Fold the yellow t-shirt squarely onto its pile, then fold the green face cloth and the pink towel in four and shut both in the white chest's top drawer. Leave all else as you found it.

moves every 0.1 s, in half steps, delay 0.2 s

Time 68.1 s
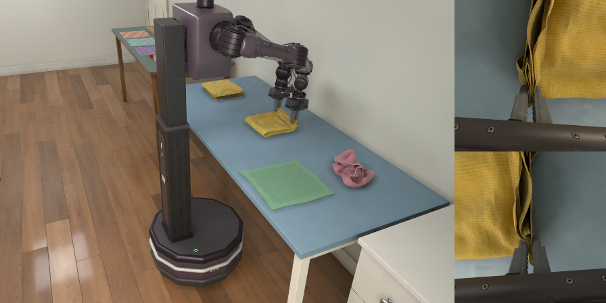C530 R594715701491600495590510543006e577613643 L576715737491599495410490457006e522609761

R488466492 L488466494
R486468492502500498500 L486468494502500496500e494476514
R484468492504500494500 L486468494504500492500e487476520
R482468491504500492500 L484468492504500492500
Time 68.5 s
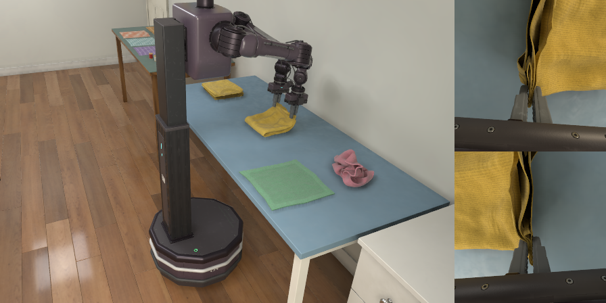C530 R592708700493600496590508544006e580610637 L574708736493600496410492457006e520604765

R480470489502500492500 L480470489504500492500
R480470489502500492500 L480470489504500492500
R478470489504500492500 L478472491504500492500
R476472489504500492500e507482478 L476472489502500492500
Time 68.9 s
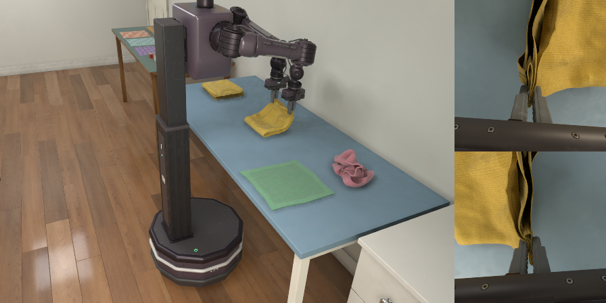C530 R588701698499600499590501544006e582606631 L570701734500600500410499456006e516600770

R474474487504500492500 L474472485502500494500
R472474485504500492500 L472472487504500492500
R470474485504500492500e505478482 L470474487504500492500
R470474485504500492500e504468488 L470476485504500492500
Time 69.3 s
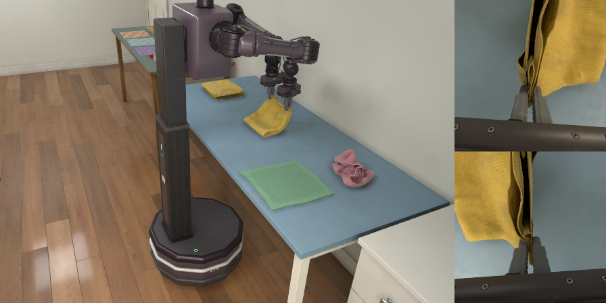C530 R583696696505600502590495543006e584603625 L566696732505600502410505456006e512597775

R470474485502500492500e504474488 L468476483504500492500
R466476483502500492500e502474494 L466476483504500492500
R468478483502500492500e502470496 L468478485504500494500
R480486489502500496500e502480498 L480486489502500496500
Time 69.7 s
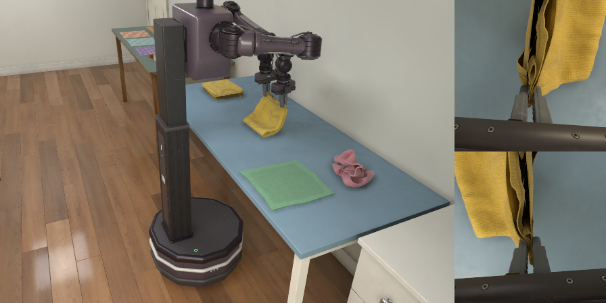C530 R577691692511599505589488543006e585596622 L559691729511599505411512457006e508595778

Re502494500
hold
hold
hold
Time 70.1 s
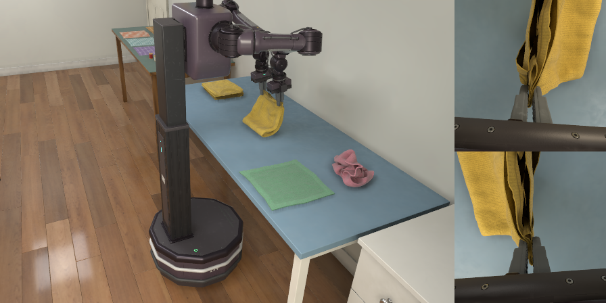C530 R574689691513599506589486543006e585594622 L557689727513599506411514457006e507594778

hold
L498498498
R500500502 L502500500
L502500500
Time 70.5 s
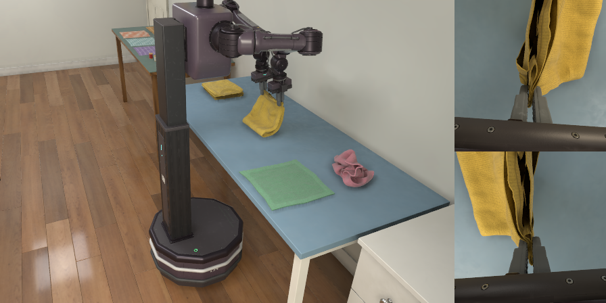C530 R574689691513599506589486543006e585594622 L557689727513599506411514457006e508594778

hold
L498498498
hold
R498500498
hold
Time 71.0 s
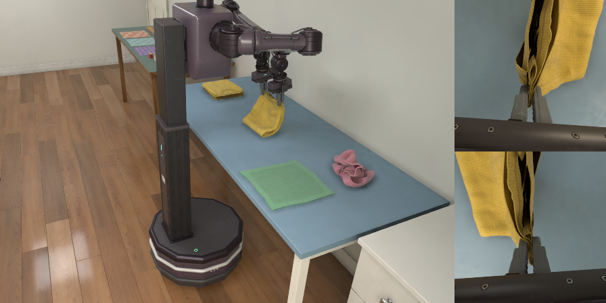C530 R575690692512599506589486543006e585594622 L557690727513599506411514457006e508594778

R498494498 L498494500
R498484500e500484502 L498484500e502484498
R498470500e500470502 L498470498e504470498
R498458498e500460502 L498458498e504458498
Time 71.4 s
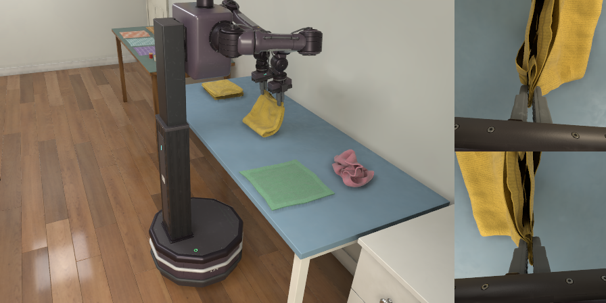C530 R575688692512599506589486543006e585592622 L557688728512599506411514457006e508592778

R498450498e500456500 L498450498e502456498
R498450498e500458500 L498450498e500458500
R498452498e500460500 L498454498e500460500
R498458498e500460502 L498458500e502458500
